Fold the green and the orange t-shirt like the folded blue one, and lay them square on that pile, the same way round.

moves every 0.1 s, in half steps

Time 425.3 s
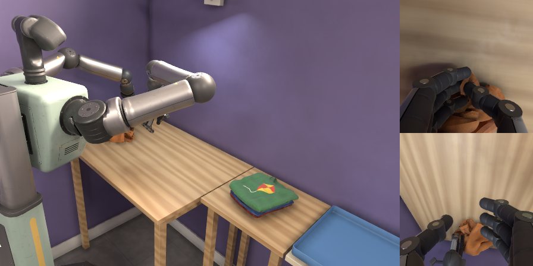C526 R462650572490593535433520429038t500472645i523527647m500527647r477527647e510578487 L418686646504600508573503432000t500505643i523497644m500488648r477496644e355586603

R519496475504498503500t500499500m500501500r500501500 L501454493502498499500
R520498472504498503500 L501452493502496499500t500492496i500502500m500512496
R521498471506500504500t500499500i500501500m500501500r500501500 L502452490503496496500
R522496469506500504500 L504448489503494496500
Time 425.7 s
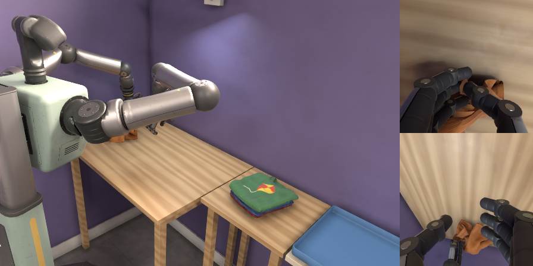C526 R467650567488591539433521429039t500471645i523528647m500528647r477528647e514582477 L419676645505599510575503434000t500505643i523498644m500488648r477498644e353580602

R524496468504500503500t500499500m500501500r500501500 L504446487503492496500t500491496r500501500
R526496467504500503500 L505442484504490496500
R526498467504500504500t500499500i500501500m500502500r500501500 L504440482506490495500
R526496467506500504500m500501500 L505436479506488495500i500501500m500513496
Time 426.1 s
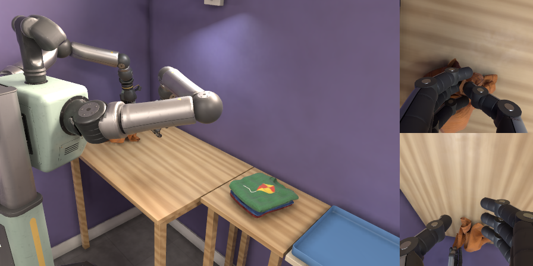C526 R473650560485590542432522430041t500470645i523528647m500529647r477529647e515587464 L421664642508599514579503439000t500504643i523499644m500487648r477498644e349573601

R526496467506500504500t500498500i500501500r500501500 L509434478507486492500
R526496467506498504500t500499500 L511432477507484492500m500514495r500501500
R524496468504498503500t500498500i500501500m500501500r500501500 L508434476507484492500t500491496
R524496468504500503500t500499500 L510432475507484492500
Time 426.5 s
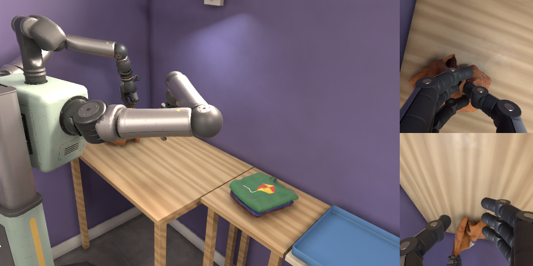C526 R479649553482587546432523430043t500469645i523529647m500529647r477529647e515592451 L423650637511597521586501448000t500504643i523500644m500488649r477499644e346566599

R523496470506500504500i500502500r500501500 L511432477507484492500
R523498470i500501500 L513432476509484491500i500501500
R523498470504500503500t500499500i500501500m500501500r500501500 L512434474509482491500t500490495e502456472
R521496471504500503500 L513434476506482490500r500501499e504452467
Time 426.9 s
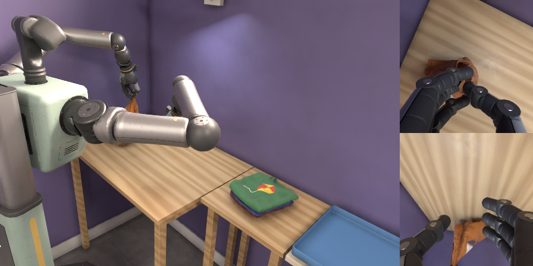C526 R485649547480585549432523431044t500468645i523530647m500530647r477530647e513597440 L426635632514595529592498460000t500504643i523500644m500487649r477499644e344558595

R519496475504500503500t500498500i500501500m500502500r500502500 L513436476506484490500e502462472
R516496479504500503500t500499500m500501500r500501500 L512438474508484489500e502466472
R513498480504500503500t500498500i500502500m500502500r500501500 L512438474509482487500e498466474
R513498482t500499500i500501500m500501500 L513434473507482483500e496468475
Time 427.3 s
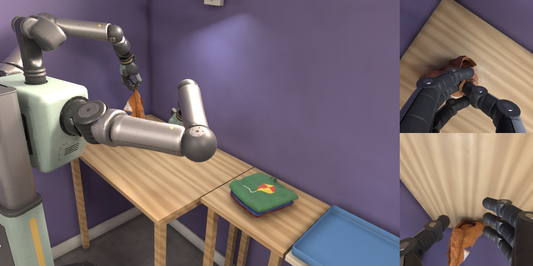C526 R489649542478583551431524432047t500467645i523531647m500531647r477531647e510601433 L430622627518591536596492472000t500503643i523501644m500487649r477500643e344549588

R510496484503500501500i500501500r500501500 L515434472508480480500e495464467
R507496487 L517434471510480479500e497462463
R504498491t500499500i500501500m500501500r500502500 L516434470508480480500e498470470
R502498495r500501500 L516436470507480479500m500515494e500478478
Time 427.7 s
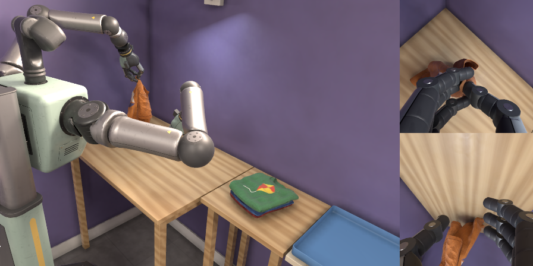C526 R491648539477582552431524432048t500467645i523532647m500532647r477532647e509603429 L434607621525586545597480485000t500503643i523501644m500487649r477500643e343541581

R499498498500500500500 L517440471506480477500e500476473
L517440471506480477500e501468462
R497498499 L517440471504480478500e505472462
L519446470503482479500e508480471
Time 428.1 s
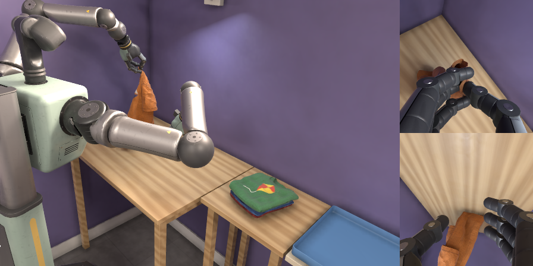C526 R492648539477582552431524432049t500466645i523532647m500533647r477533647e509603429 L439595615531579553593464499000t500503643i523501644m500487649r477500643e342535574

L518450473501482479500
L519452475501484479500
L519454475499484480500
L520454472497484481500
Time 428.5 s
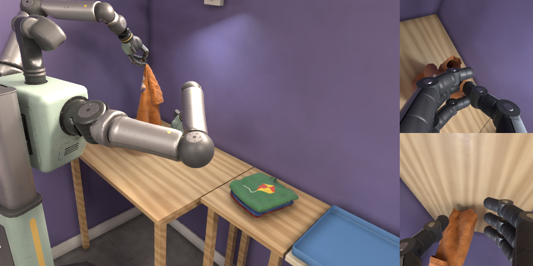C526 R492648539477582552431524432049t500466645i523532647m500533647r477533647e509603429 L444584610535574558586450510000t500503643i523501644m500487649r477500643e344532569

L522454469496484479500
L523456470497486477500
L523456470496486475500
L521458471496484475500
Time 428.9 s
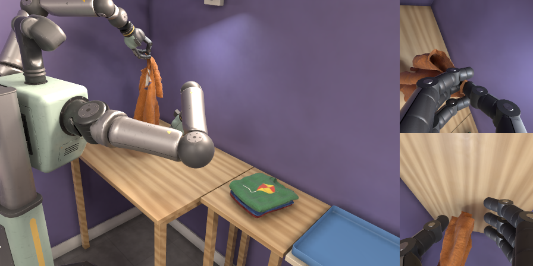C526 R492648539477582552431524432049t500466645i523532647m500533647r477533647e509603429 L450575603541569560575437521000t500503643i523501644m500487649r477500643e347531565

L520462472496486478500
L520464472496488479500e512488470
L517468476497488481500e508484462
L513472480498490483500e508490471
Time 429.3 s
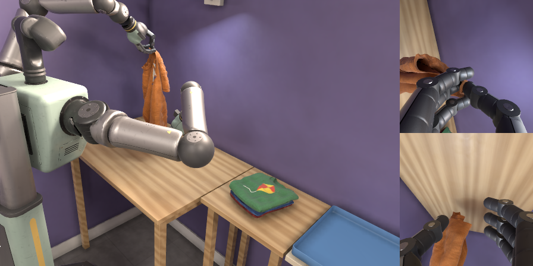C526 R492648539477582552431524432049t500466645i523532647m500533647r477533647e509603429 L455567598545564563562427530000t500503643i523501644m500487649r477500643e349528559

L506480486498494487500e506496486
L503488492498496492500
hold
L499498498
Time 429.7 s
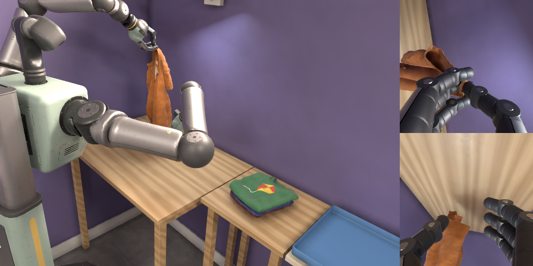C526 R492648539477582552431524432049t500466645i523532647m500533647r477533647e509603429 L456565596546562564556424533000t500503643i523501644m500487649r477500643e350527557

hold
hold
hold
hold
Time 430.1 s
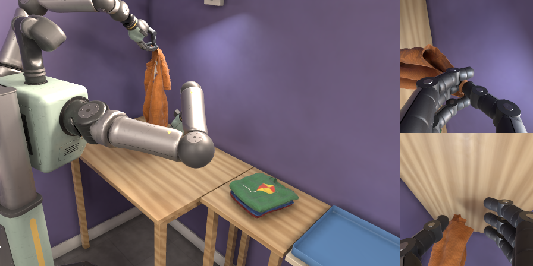C526 R492648539477582552431524432049t500466645i523532647m500533647r477533647e509603429 L457565596546562564556424533000t500503643i523501644m500487649r477500643e350527557

R496498500 L494498501
R494496501
hold
hold
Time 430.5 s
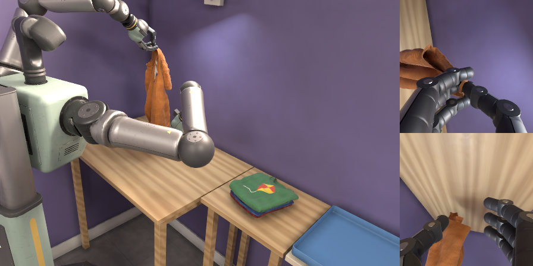C526 R491648539477582552431524432049t500466645i523532647m500533647r477533647e509603430 L456565596546562564556424533000t500503643i523501644m500487649r477500643e350527557

hold
hold
hold
hold
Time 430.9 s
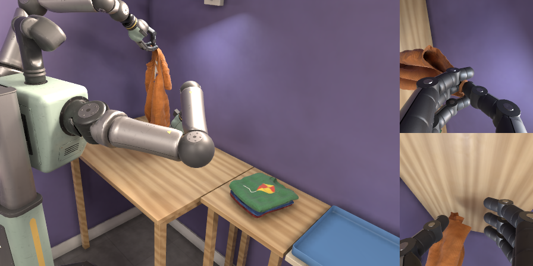C526 R491648539477582552431524432049t500466645i523532647m500533647r477533647e509603430 L456565596546562564556424533000t500503643i523501644m500487649r477500643e350527557

hold
hold
hold
hold
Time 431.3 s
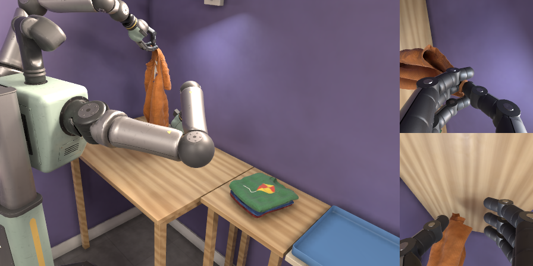C526 R491648539477582552431524432049t500466645i523532647m500533647r477533647e509603430 L456565596546562564556424533000t500503643i523501644m500487649r477500643e350527557

hold
hold
hold
hold
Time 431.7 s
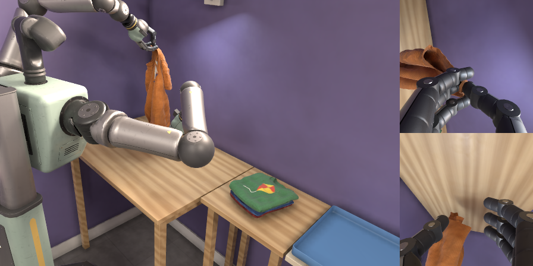C526 R491648539477582552431524432049t500466645i523532647m500533647r477533647e509603430 L456565596546562564556424533000t500503643i523501644m500487649r477500643e350527557

hold
hold
hold
hold
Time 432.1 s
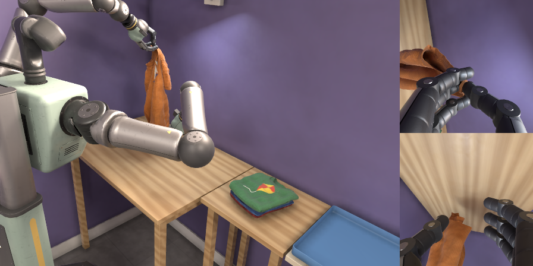C526 R491648539477582552431524432049t500466645i523532647m500533647r477533647e509603430 L456565596546562564556424533000t500503643i523501644m500487649r477500643e350527557

hold
R496492502503500501500
R494482505504500503500t500499500i500501500r500501500
R492468511504500504500t500498500i500502500m500502500
R492456515505502506500t500499500i500501500m500501500
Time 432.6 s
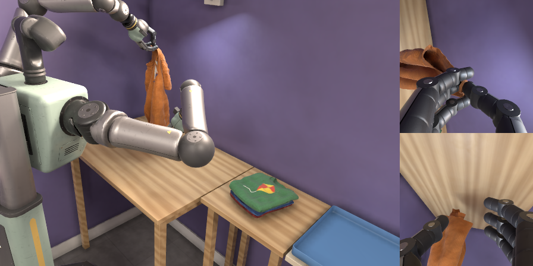C526 R491645540476581554431524432050t500466645i523533647m500533647r477533647e509602430 L456565596546562564556424533000t500503643i523501644m500487649r477500643e350527557

R490446521506502508500t500498500i500502500m500502500r500502500
R487438524509502509500i500501500r500501500
R487428529510502511500i500502500r500502500
R487424531510504511500i500501500r500501500
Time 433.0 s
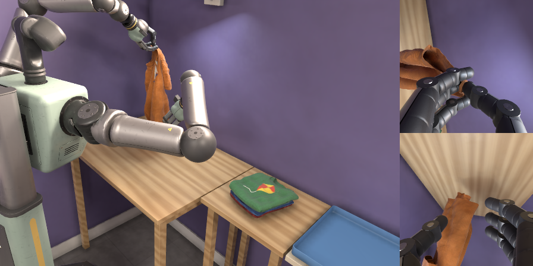C526 R489632546471575559428523435052t500464645i523534647m500534647r477534647e510600433 L456565596546562564556424533000t500503643i523501644m500487649r477500643e350527557

R485422532511504513500t500498500i500501500m500502500r500502500
R486422534511502513500m500501500r500501500
R486424534511502513500i500502500m500502500r500502500
R484426535511504513500r500501500e504474521
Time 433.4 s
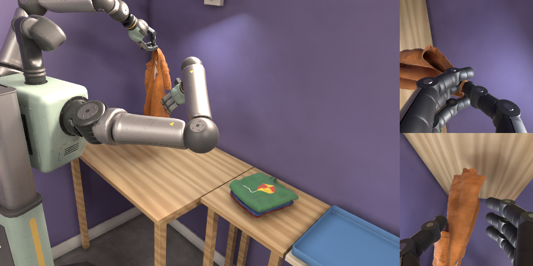C526 R486615553466568565424521438055t500463645i523535647m500535647r477535647e512595438 L456565596546562564556424533000t500503643i523501644m500487649r477500643e350527557

R483434533508504512500t500498500r500502500
R485438532508502512500r500501500
R485446532506502513500m500501500r500501500
R486448534506502513500
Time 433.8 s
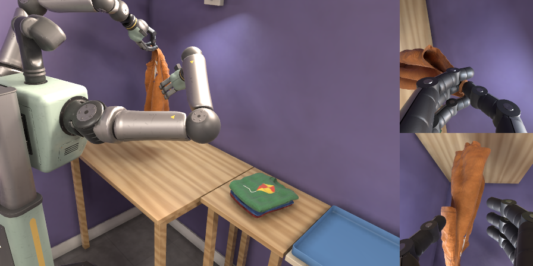C526 R483602561461561569421517441057t500462645i523536647m500536647r477537647e513590443 L456565596546562564556424533000t500503643i523501644m500487649r477500643e350527557

R486448538506502513500
R483448542506502513500t500499500i500501500m500501500r500501500
R481448543507502514500
R480448546507500514500i500502500m500501500
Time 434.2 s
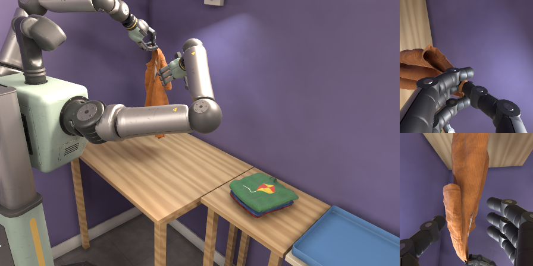C526 R480590570457554572419511443058t500461645i523537647m500537647r477537647e514586450 L456565596546562564556424533000t500503643i523501644m500487649r477500643e350527557

R482450545507500514500r500501500
R482452545505502515500e500478531
R483456542504502513500
R485460537505502511500t500499500m500501500r500501500
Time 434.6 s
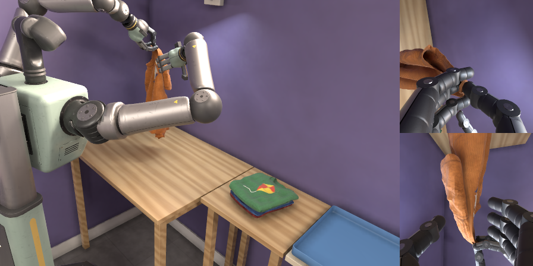C526 R477580580452547574418504443059t500461645i523538647m500537647r477538647e513581457 L456565596546562564556424533000t500503643i523501644m500487649r477500643e350527557

R487466531504502509500
R488472526504502509500
R489480519
R492488511502500504500
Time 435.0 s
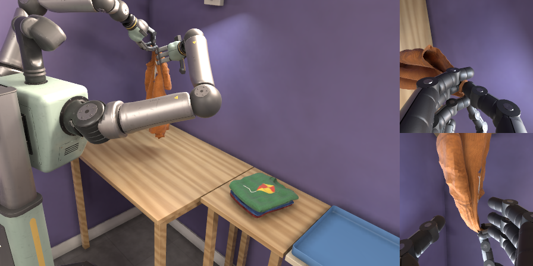C526 R475574586450542576417501444060t500460645i523538647m500538647r477538647e513579462 L456565596546562564556424533000t500503643i523501644m500487649r477500643e350527557

R495492503
R496496500
hold
hold
R495500503
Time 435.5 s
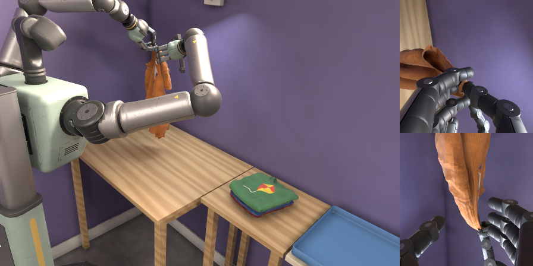C526 R474574586449541576417500444060t500460645i523538647m500538647r477538647e513579463 L456565596546562564556424533000t500503643i523501644m500487649r477500643e350527557

R492502506t500501500i500499500r500499500
R489504510
R487506513m500499500r500499500
R482508518
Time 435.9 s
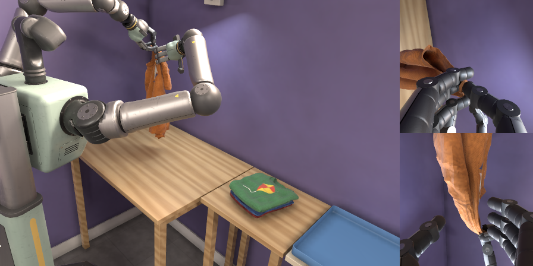C526 R473575589449541576417500444059t500461645i523538647m500538647r477538647e513579465 L456565596546562564556424533000t500503643i523501644m500487649r477500643e350527557

R481510521t500501500i500499500m500498500r500499500
R482510522t500504500i500498500r500498500
R482508522t500501500r500499500
R483508520t500503500m500498500r500498500
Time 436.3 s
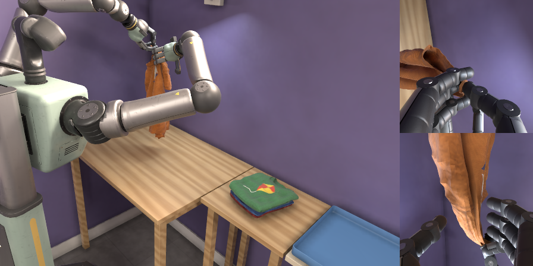C526 R469577594449541576417500444056t500463645i523536647m500536647r477537647e513579469 L456565596546562564556424533000t500503643i523501644m500487649r477500643e350527557

R484508517t500501500i500499500
R487504511
R490500507
R493498504
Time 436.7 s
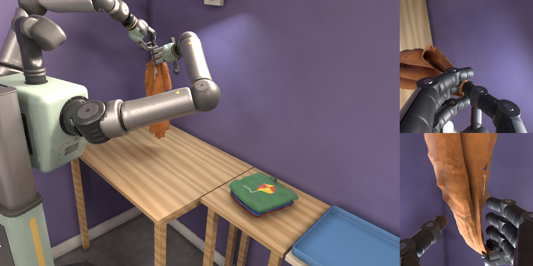C526 R467579597449541576417500444054t500463645i523536647m500535647r477536647e513579472 L456565596546562564556424533000t500503643i523501644m500487649r477500643e350527557

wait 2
Rt500503500i500496500m500497500r500497500
Rt500504499i500498499m500498499r500498499
Rt500501500i500499500m500498500r500499500
Rt500502500i500499500m500498500r500499500 Lr500500501
Rt500505499i500497500m500497500r500497500
Rt500503500r500497500
Ri500499500m500499500r500499500
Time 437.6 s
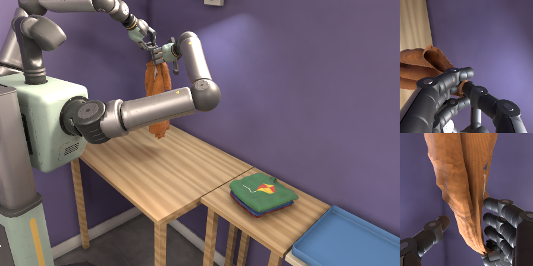C526 R467579597449541576417500444045t500468645i523531647m500531647r477532646e513579472 L456565596546562564556424533000t500503643i523501644m500487649r477501644e350527557

Rt500506499i500496499m500496499r500497500
Rt500502500i500497500m500497500
Rt500502500i500496500m500497500r500495500
Rt500501500i500500501m500499500r500499500
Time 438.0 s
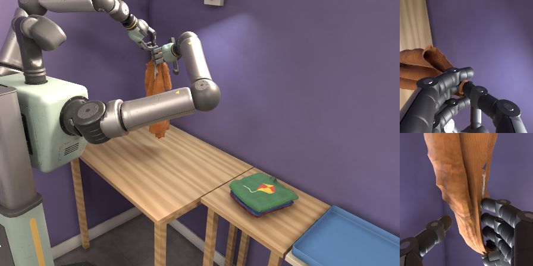C526 R467579597449541576417500444039t500471644i523528646m500528646r477529646e513579472 L456565596546562564556424533000t500503643i523501644m500487649r477501644e350527557

Rt500506499i500498500m500497500r500497500
Rt500502500i500497500
Rt500502501i500496500m500497500r500495500
Rt500500501i500499500m500499500r500499500
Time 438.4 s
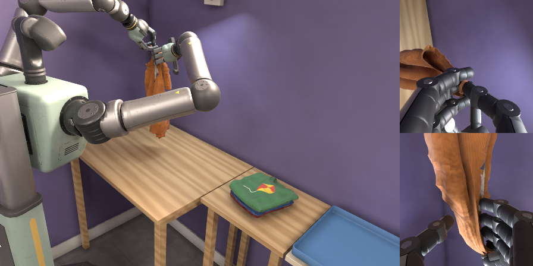C526 R467579597449541576417500444034t500473645i523526647m500525646r477527646e513579472 L456565596546562564556424533000t500503643i523501644m500487649r477501644e350527557

Rt500506499i500497499m500497499r500497499
Rt500501500i500499500m500499500r500498500
Rt500503499i500498500m500499500
R495498498t500506499i500496500m500497500r500497500
Rt500501500i500498500m500498500r500498500
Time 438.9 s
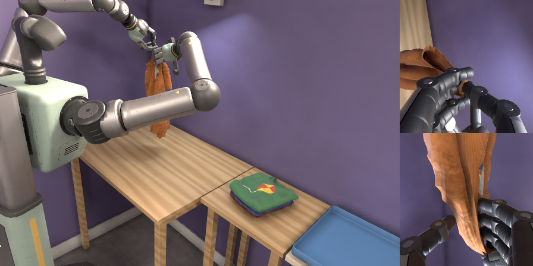C526 R467579597449541576417500444029t500477644i523524646m500524646r477525646e513579472 L456565596546562564556424533000t500503643i523501644m500487649r477501644e350527557

Ri500499500m500500501r500500501
Rt500504500i500497500m500498500r500497500
Rt500509498i500495499m500495499r500494499
Rt500512496i500494498m500493498r500493498
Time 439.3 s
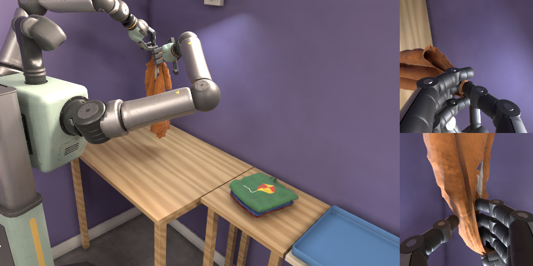C526 R467579597449541576417500444020t500483643i523519646m500520646r477521646e513579472 L456565596546562564556424533000t500503643i523501644m500487649r477501644e350527557

Rt500511496i500494498m500493498r500493498
Ri500495499m500495499r500494499
Rt500505499i500496500m500496500
Ri500496500r500496500
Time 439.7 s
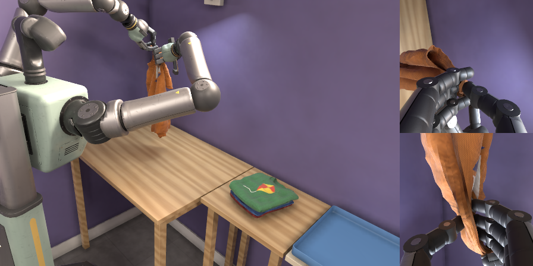C526 R467579597449541576417500444006t500491641i523514645m500514645r477516645e513579472 L456565596546562564556424533000t500503643i523501644m500487649r477501644e350527557

Rt500503500m500497500
Rt500503499i500497499m500497499r500496499
Rt500504499i500497499m500496499r500496499
Ri500497500r500496499
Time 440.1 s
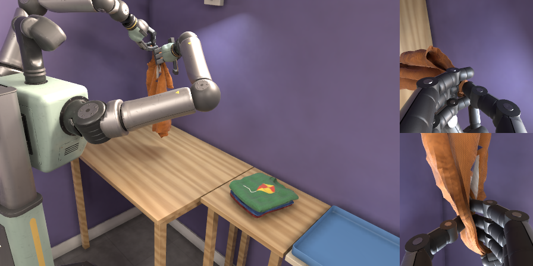C526 R467579597449541576417500444003t500492641i523511644m500513645r477514645e513579472 L456565596546562564556424533000t500503643i523501644m500487649r477501644e350527557

Rr500496499
Rt500504499i500498500r500496499 L495498498
Ri500498500m500496500
Rm500496499r500495499
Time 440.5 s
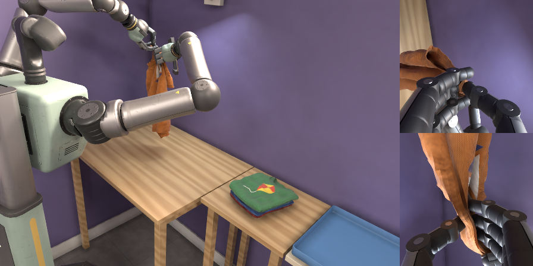C526 R467579597449541576417500444003t500492642i523510645m500513646r477514645e513579472 L456565596546562564556424533000t500503643i523501644m500487649r477501644e350527557

Rt500505498i500498499
Ri500497499m500495499
hold
hold
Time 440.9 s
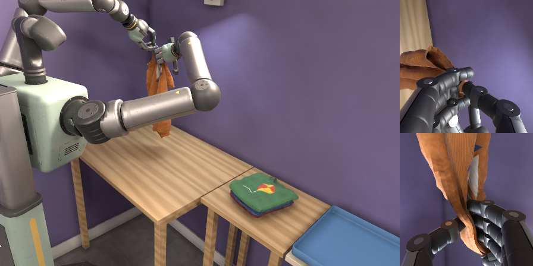C526 R467579597449541576417500444003t500492642i523509645m500512646r477513646e513579472 L456565596546562564556424533000t500503643i523501644m500487649r477501644e350527557

Rt500506498r500495499
hold
Rm500495498
Ri500498500r500494498
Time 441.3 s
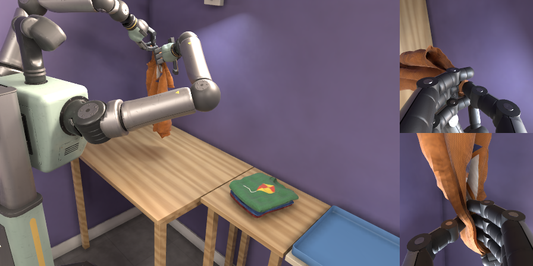C526 R467579597449541576417500444002t500492642i523508645m500512646r477513646e513579472 L456565596546562564556424533000t500503643i523501644m500487649r477501644e350527557

Rm500494498
Rt500507497
hold
Ri500498499r500494498
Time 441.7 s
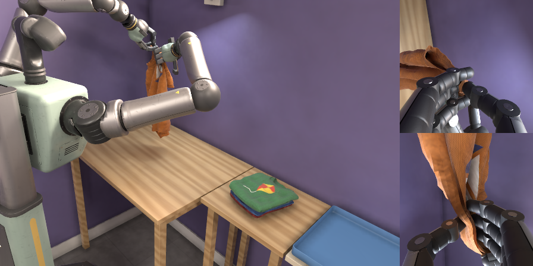C526 R467579597449541576417500444002t500493642i523508645m500512646r477513646e513579472 L456565596546562564556424533000t500503643i523501644m500487649r477501644e350527557

hold
hold
hold
hold
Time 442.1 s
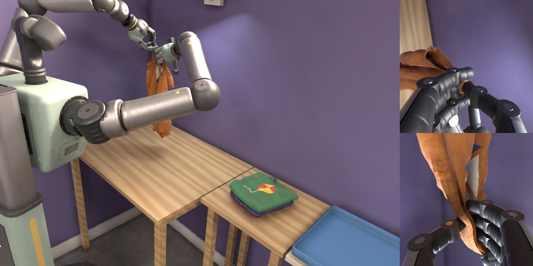C526 R467579597449541576417500444002t500493642i523508645m500512646r477513646e513579472 L456565596546562564556424533000t500503643i523501644m500487649r477501644e350527557

hold
hold
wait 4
Lt500493496i500499500m500513495r500498500
Lt500500499i500494501m500508496r500494501
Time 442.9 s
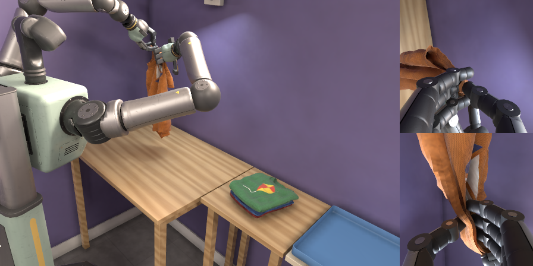C526 R467579597449541576417500444002t500493642i523508645m500512646r477513646e513579472 L456565596546562564556424533000t500503643i523500644m500487649r477500644e350527557

Lt500507502i500490503m500503498r500490503
Lt500509502i500490503m500502498r500490503
Lt500509502i500493502m500502498r500493502
R496498500 Lr500495501
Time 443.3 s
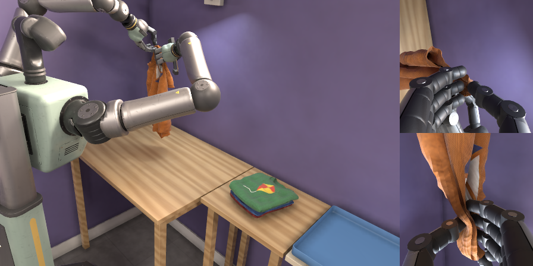C526 R467579597449541576417500444002t500493642i523508645m500513646r477510645e513579472 L456565596546562564556424533005t500512645i523490647m500490647r477492646e350527557

Lt500502500r500496501
Ri500498499r500497499 Lm500499500r500496501
Lt500502500i500497500m500497500r500493501
Lr500492501
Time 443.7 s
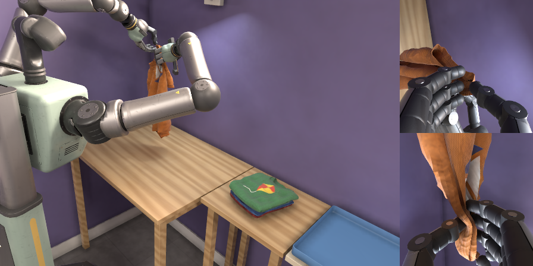C526 R467579597449541576417500444002t500493642i523508645m500513646r477509645e513579472 L456565596546562564556424533009t500514645i523488647m500488646r477490646e350527557

Lr500491501
Lt500500499i500499500
Lt500503500i500497500m500496501r500489502
Li500497500m500496500r500488502
Lm500497500r500488502
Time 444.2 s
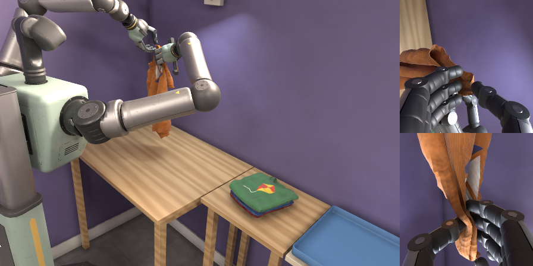C526 R467579597449541576417501444002t500493642i523508645m500513646r477510645e513579472 L456564596546561564556424533015t500517645i523485647m500484647r477487645e350527557

L495500498t500501500i500499500m500499500
Lt500504500i500497500m500497500r500485503
Li500497500r500485503
Rm500493498 L496500497i500497500
